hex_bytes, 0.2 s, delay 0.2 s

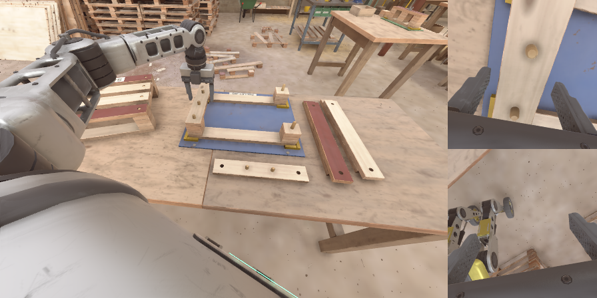R 445 123 -64, 0 100 0, 88 0 -48, 110. L -92 343 538, 0 100 0, 99 0 -10, 76. Base. Head 29 52. Camera 435, 0 78 62, 100 0 0

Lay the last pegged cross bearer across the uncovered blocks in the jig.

8008008008008008000006769AF7537FA80BAA14E6800800800800800
